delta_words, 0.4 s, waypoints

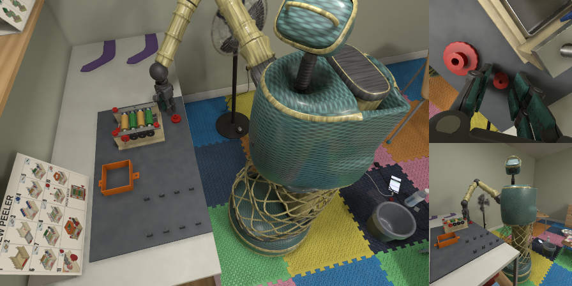R -287 965 954, 1 100 -1, -74 1 67, 38. Base. Camera 1012, -3 81 59, 100 4 0

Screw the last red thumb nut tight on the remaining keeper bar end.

R left 1 down 16 away 1 tipaway 0
